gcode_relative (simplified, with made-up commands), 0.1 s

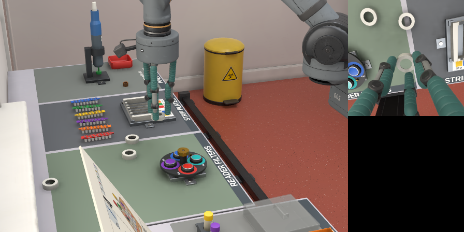R 526 -230 84, 1 0 -100, 52 -85 1, 33. Camera 824 927 643, -25 -86 -43, -96 28 0

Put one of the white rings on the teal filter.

G91 G1 X-6.9 Y20.4 Z4.7 A0.0 B0.0 C0.0 S28.9
